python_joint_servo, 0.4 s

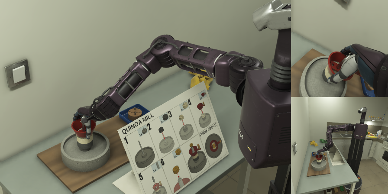R joints 82 59 -116 86 33 -65 125, 544 -435 147, 23 -9 -97, 39 -91 17, 78, tips 13 -7 103, 17 85 105, 3 83 106, -11 81 103, -23 79 90. Torso joints 827. Base. Camera 577 884 1175, -16 -81 -57, -98 19 1
arm.servo_j([1.439, 1.032, -2.017, 1.502, 0.583, -1.141, 2.188])
arm.gripper.move(0.078)
arm.move_thumb(0.013, -0.007, 0.103)
arm.move_index(0.017, 0.085, 0.105)
arm.move_middle(0.003, 0.083, 0.106)
arm.move_ring(-0.011, 0.081, 0.103)
arm.move_little(-0.023, 0.079, 0.090)
torso.move(0.827)
base.move(0.000, 0.000, 0.000)

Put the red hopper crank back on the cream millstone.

arm.servo_j([1.434, 1.017, -2.041, 1.484, 0.579, -1.123, 2.211])
arm.gripper.move(0.063)
arm.move_thumb(0.010, 0.009, 0.105)
arm.move_index(0.017, 0.070, 0.107)
arm.move_middle(0.003, 0.077, 0.106)
arm.move_ring(-0.009, 0.077, 0.102)
arm.move_little(-0.022, 0.078, 0.090)
torso.move(0.828)
